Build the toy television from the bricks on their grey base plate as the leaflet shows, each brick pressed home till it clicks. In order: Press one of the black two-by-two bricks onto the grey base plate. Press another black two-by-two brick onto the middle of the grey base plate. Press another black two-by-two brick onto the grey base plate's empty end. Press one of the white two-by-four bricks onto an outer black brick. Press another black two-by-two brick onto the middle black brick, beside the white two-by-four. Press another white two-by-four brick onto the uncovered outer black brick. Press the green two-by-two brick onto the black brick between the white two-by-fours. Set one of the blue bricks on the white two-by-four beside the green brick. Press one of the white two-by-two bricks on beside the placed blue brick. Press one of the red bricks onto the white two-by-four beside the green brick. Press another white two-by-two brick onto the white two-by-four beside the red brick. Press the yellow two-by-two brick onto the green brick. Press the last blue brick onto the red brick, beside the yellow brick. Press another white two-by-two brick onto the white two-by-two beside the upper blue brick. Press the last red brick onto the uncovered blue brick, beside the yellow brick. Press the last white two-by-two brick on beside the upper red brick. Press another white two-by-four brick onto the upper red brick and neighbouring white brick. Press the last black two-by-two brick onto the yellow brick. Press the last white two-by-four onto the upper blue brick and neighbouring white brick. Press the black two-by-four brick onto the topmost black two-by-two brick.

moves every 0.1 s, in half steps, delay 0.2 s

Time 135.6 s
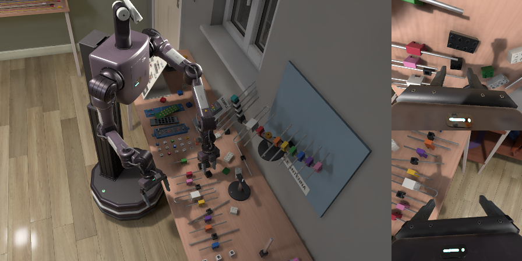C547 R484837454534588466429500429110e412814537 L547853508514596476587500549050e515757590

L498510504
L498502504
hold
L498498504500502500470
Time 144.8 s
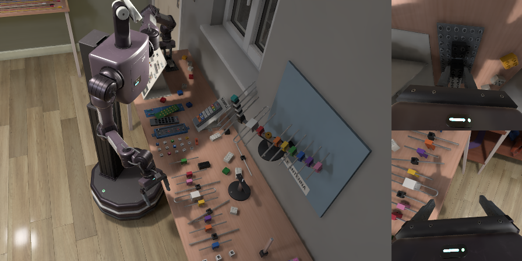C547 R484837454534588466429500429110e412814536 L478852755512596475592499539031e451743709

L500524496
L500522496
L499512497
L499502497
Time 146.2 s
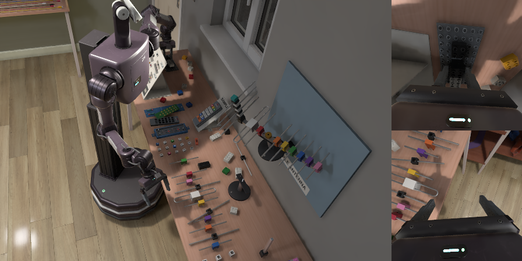C547 R485837455534588466429500429110e412815536 L478853755511596475592500539047e451743709

hold
hold
L496478498
L499456493500502500500
L506444470503504499500
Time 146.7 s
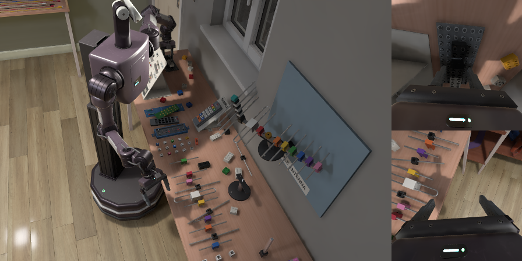C547 R485837455534588466429500429110e412815536 L478852755511596475592500539050e451743709

L517444444504508497500
L525460423504514496500e432470484
L533482407507516495500
L538492398507516495500
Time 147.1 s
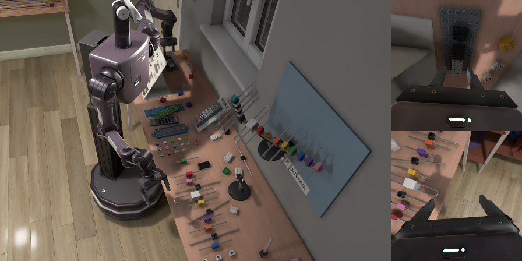C547 R485837455534588466429500429110e412815536 L481841747511597477594498535050e442734708

L537494395505516494500
L536494397505516494500
L536492397507516495500
L536492397507518495500e496478496
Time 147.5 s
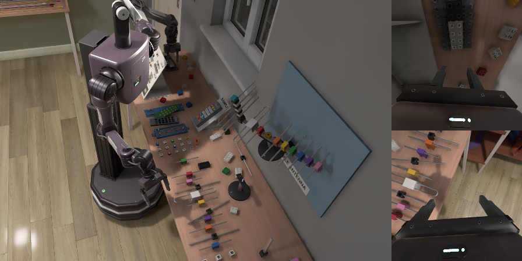C547 R485837455534588466429500429110e412815536 L489839725512597481597492522050e429731704

L535494399507518495500e517460502
L533494398507516495500e527472505
L534494396508516497500e522496509
L533494398508516497500
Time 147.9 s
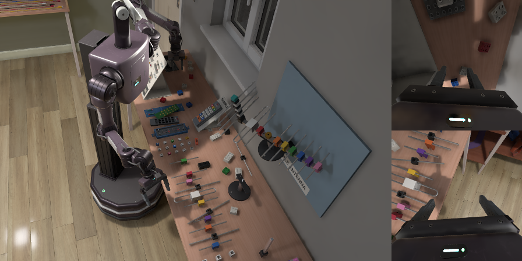C547 R485837455534588466429500429110e412815536 L498838702514598485599488509050e428726702

L535492399509516496500
L535492399509516496500
L533494398508516497500e570526522
L535494399508516497500e586532521
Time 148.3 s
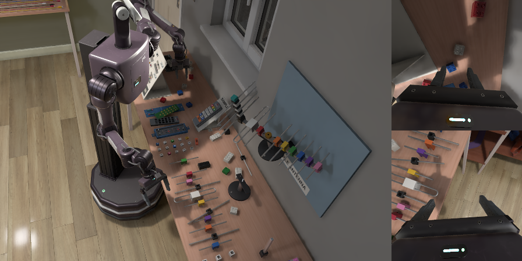C547 R485837455534588466429500429110e412815536 L506836680515598491599485495050e435727705

L534492401509516496500e612532514
L533492400510516498500e630534505
L533494400510516498500
L535492399511516496500
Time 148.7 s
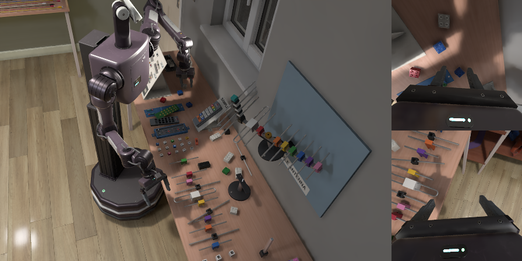C547 R485837455534588466429500429110e412815536 L514835657516599496597484482050e455733709

L532490397511516496500
L530488396510518494500
L527486397512520490500e644522409
L525484396512522486500e635506384
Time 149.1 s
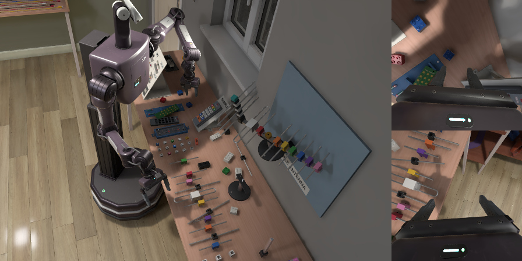C547 R485837455534588466429500429110e412815536 L522833635518598502593483468050e488741703

L526482395513524484500e624484365
L523480393514524485500e610466345
L522478395515524483500e587450331
Re499498497 L521478396516524481500e558436328
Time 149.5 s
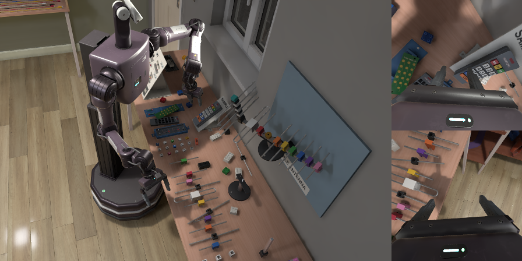C547 R485837455534588466429500429110e412815536 L529830612529595507584478451050e518743679

L523480397516524481500e530430329
L525488405518522482500e503434334
L533496416519522485500e484444353
L546516436515520501500e483468413
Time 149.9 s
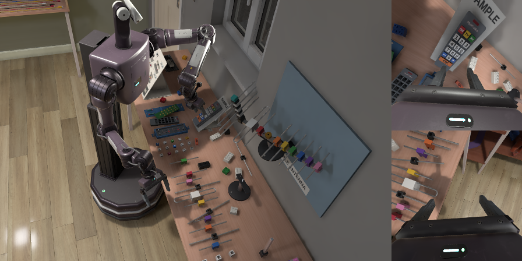C547 R485837454534588466429500429110e412814537 L535826589544589512571474434050e532730641

L556536456511516519500e495500470
L566554480506512528500
L571568498503512530500e515554528
L563572505501512530500e515572523
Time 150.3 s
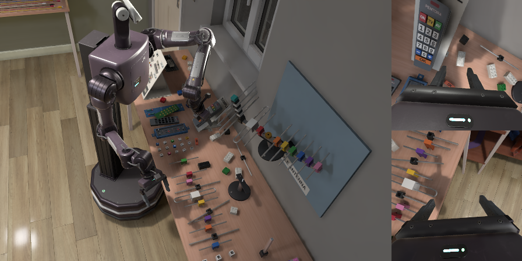C547 R484837454534588466429500429110e412814537 L546831575541589517562486423050e529722620

L551572506501510525500e510576512
L529558505499504515500e505562503
L509542504
L499520502500500500500
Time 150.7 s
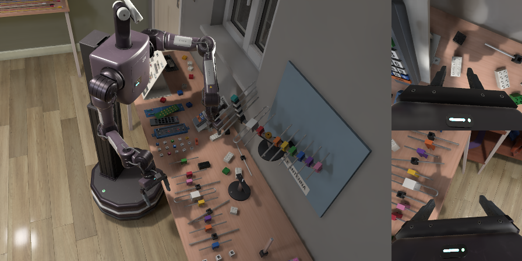C547 R485837454534588466429500429110e412815537 L560847576523596516558500418050e532736624

hold
hold
L499500502
L499502502
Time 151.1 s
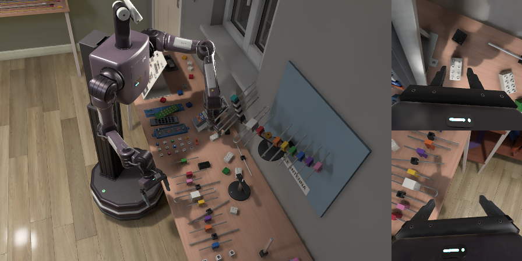C547 R484837454534588466429500429110e412815537 L560851576522596516558500418050e532741623

L496514503e499518502
L496526503e498536504
Re500502496 L498532504
L499528502
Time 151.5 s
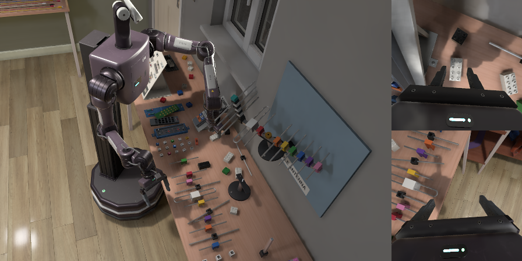C547 R485837454534588466429500429110e412814537 L560854576522596516558500418050e532742623

L497516501
hold
hold
L499498502500502500470
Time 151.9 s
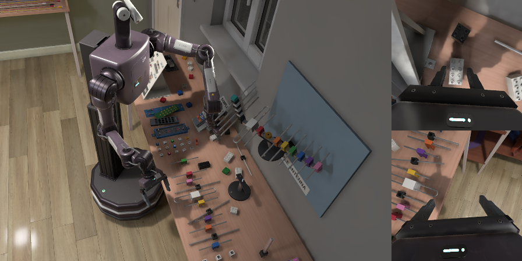C547 R485837454534588466429500429110e412815537 L560859576522596516558500418050e531748623

L499498502
hold
hold
hold
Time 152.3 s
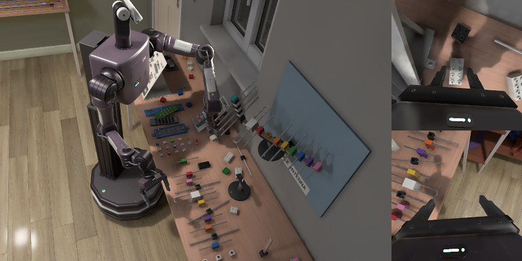C547 R485837454534588466429500429110e412815537 L560859576522596516557500418048e531748623

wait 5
L500498504
hold
hold
hold
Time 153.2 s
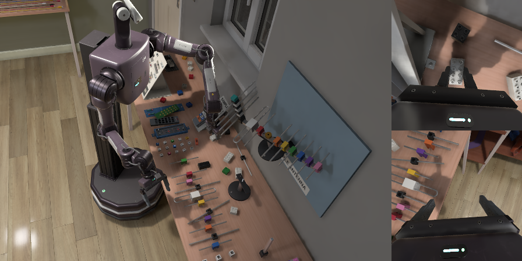C547 R485837454534588466429500429110e412815537 L560859576522596516557500418030e531748623

L497478501
L496454503
L493430505498498499500
L487410509498496499500
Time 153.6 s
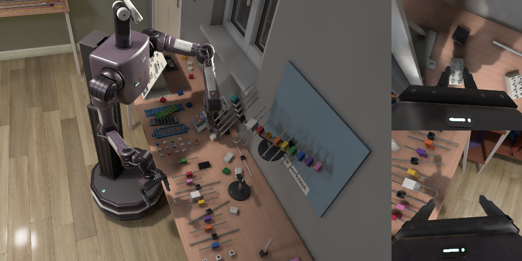C547 R485837454534588466429500429110e412815537 L560855576523596516557500418030e531747624

L476402517498484499500e502446532
L463404524494474499500e498438535
L454410533492468498500e492422538
L449422548494466499500e486424545
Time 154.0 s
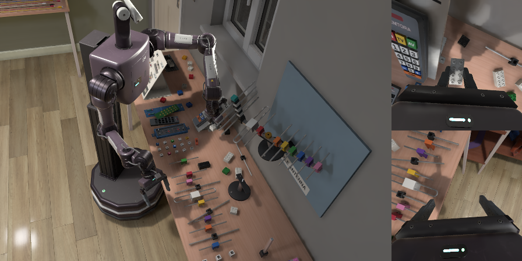C547 R485837454534588466429500429110e412814537 L556836579522596515564497423030e532736631

L448442568496464500500e482434554
L451464585498464499500e482460563
L456484596498466499500e482488580
L459502603498466499500e481506587
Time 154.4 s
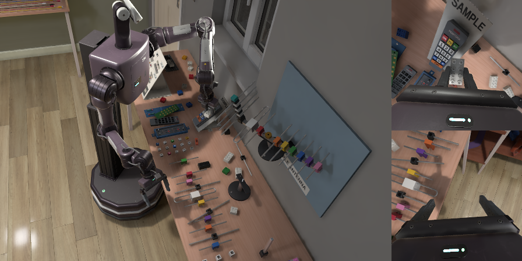C547 R484837454534588466429500429110e412814537 L546820591520597516581493442030e529720642

L459512603498466499500e476514588
L460518601498470499500e468520589
L462526597496478498500
L462532593495484497500
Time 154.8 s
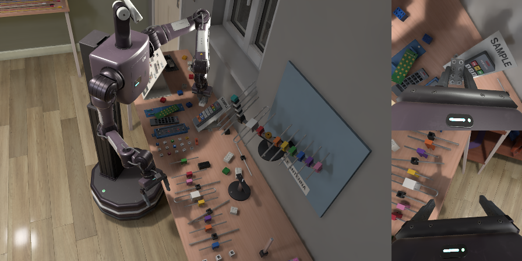C547 R485837454534588466429500429110e412814537 L537821613517597519593491465030e524720662

L461540590495488497500
L461546586496490498500e425566595
L462550584496492498500e403576595
L464550585495492497500e380566587
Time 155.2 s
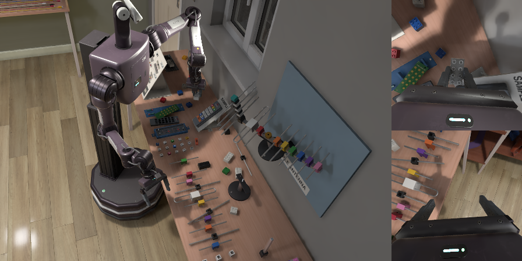C547 R485837455534588466429500429110e412815537 L529830634516597517597488477030e512728685

L461544586495490497500e364548575
Re497498496 L459538589495490497500e358522556
L459528596497488501500
L458518606501486503500
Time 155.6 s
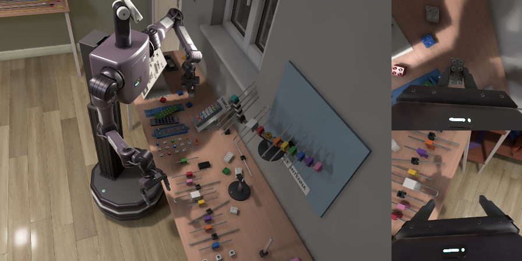C547 R485837455534588466429500429110e412814536 L520840653516598514598486484030e486743704

L459510600501486503500
L458504597503486504500
L457496599503486504500e403486492
Re498500499 L457492599502486505500e415490486
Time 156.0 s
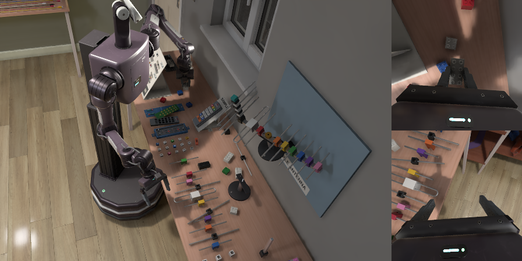C547 R485837455534588466429500429110e412814536 L511844675512598515599488494030e457742710

L457492599504486506500e433488486
L458492597504486504500e446484486
L458494597504486504500e454486484
L458492597503486504500e471474490
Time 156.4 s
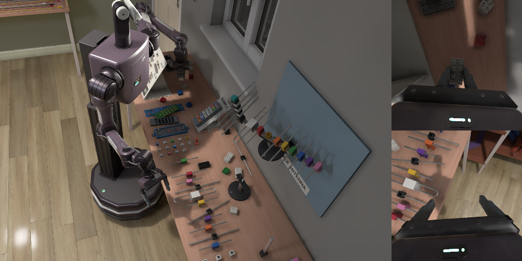C547 R485837455534588466429500429110e412814536 L502843698507598518600492505030e438739707

Re500500500 L457492599503486504500e487460494
L457492599504486504500e494468495
L458492597504486504500e489490495
L458490597504484504500
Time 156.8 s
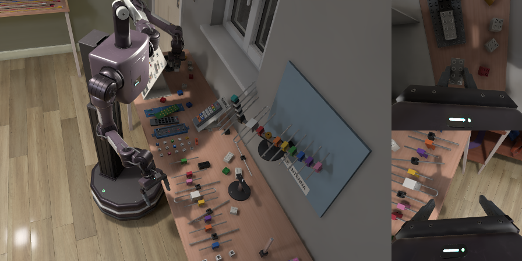C547 R485837455534588466429500429110e412814536 L493842720501598521599496516030e431733705

L458492597503484504500
L458492597504486502500
L458492597505486503500
L456492596504486504500e521506508
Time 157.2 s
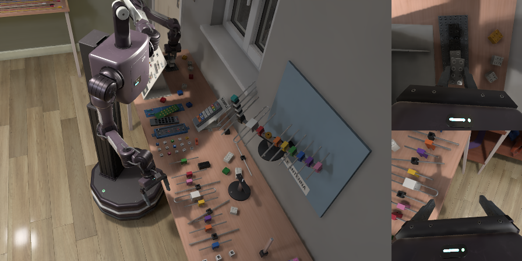C547 R485837455534588466429500429110e412814536 L484840743496597523596498527030e430731704

L461498590504486504500e524514510
L465508579505488503500e528518512
L477520549504494502500e522520509
L491526518
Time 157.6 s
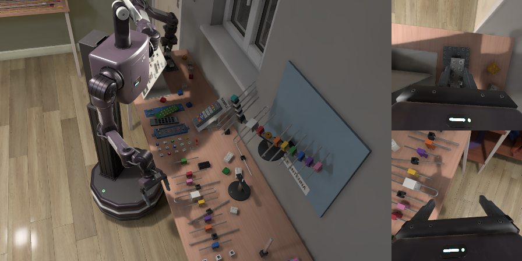C547 R485837455534588466429500429110e412815536 L475840764490596525593500537030e434732706

L497516501
L499504497
hold
hold
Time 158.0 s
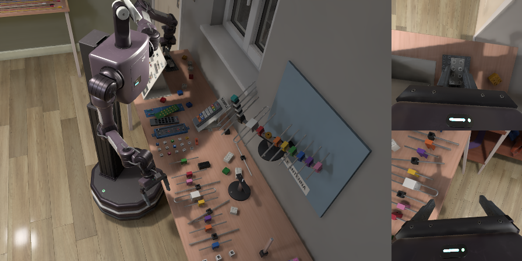C547 R485837455534588466429500429110e412815536 L473844768489596526592500539030e437735707

hold
hold
hold
L497498496
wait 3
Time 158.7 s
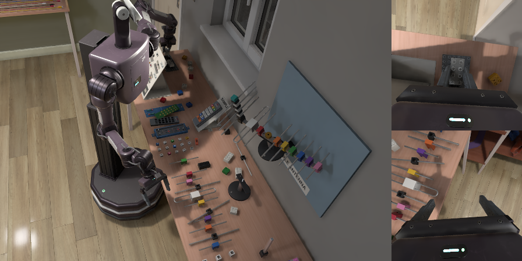C547 R485837455534588466429500429110e412815536 L473845768489596526592500539030e437735707

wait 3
L501512494
L503526490
L502526492
L501520494
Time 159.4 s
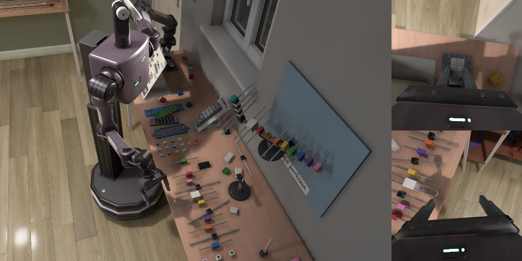C547 R484837455534588466429500429110e412815536 L473847767489596526592500539030e437736707

L500514496
L499510497
hold
hold
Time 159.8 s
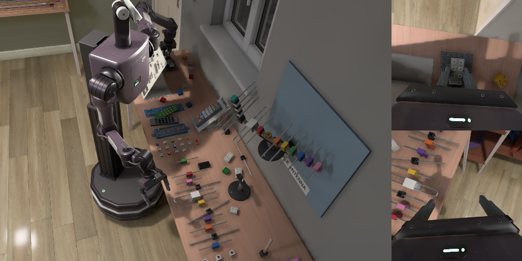C547 R485837455534588466429500429110e412815536 L474851766489596526592500539030e439738707

hold
L499500497
L499498497
hold
L496500498
hold
L496502498
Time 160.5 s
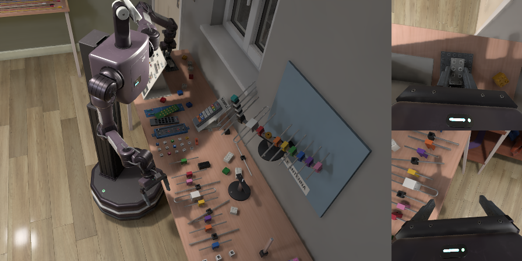C547 R485837455534588466429500429110e412815536 L474851766489596526592500539030e439739707

L498510499
L497516501
L497524501
L496530503
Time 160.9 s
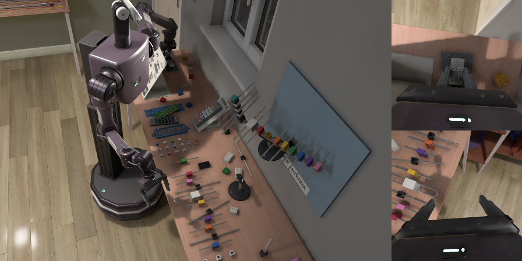C547 R484837454534588466429500429110e412814536 L474851766489596526592500539030e439739708

L496532503
L497530501
L496520500
L496510498
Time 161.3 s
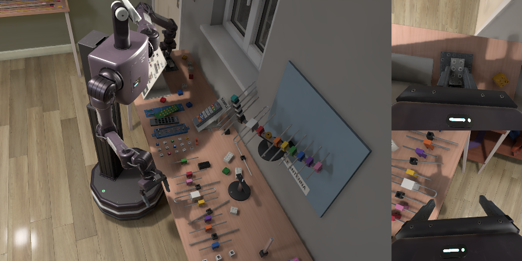C547 R484838453534588466429501429110e412814536 L474851766489596527592499539030e440739708

L496508498
hold
hold
L498502499
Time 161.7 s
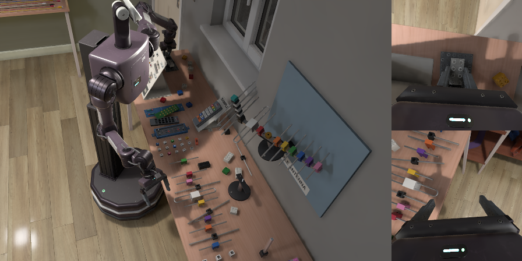C547 R485837455534588466429500429110e412815536 L474851766489596527592500539030e439739708

L499496497
hold
hold
L496496498
